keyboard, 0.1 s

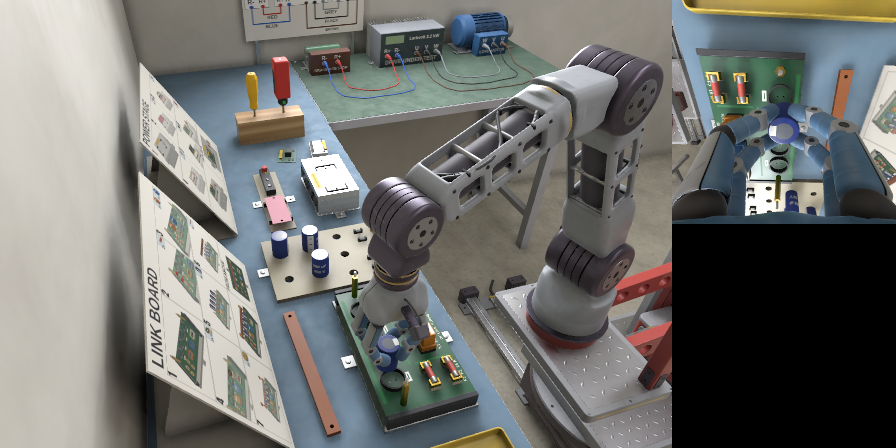R 80 625 492, 0 100 1, -94 0 -35, 9, tips 19 -12 146, 18 12 145, -18 13 145, -18 -13 145. Base. Camera 715, 0 62 79, 100 0 0

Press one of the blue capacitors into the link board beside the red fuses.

> d2 f1 s2 e1 x9 thumb 0 -3 2 index 0 4 3 middle 1 4 2 ring 0 -4 2
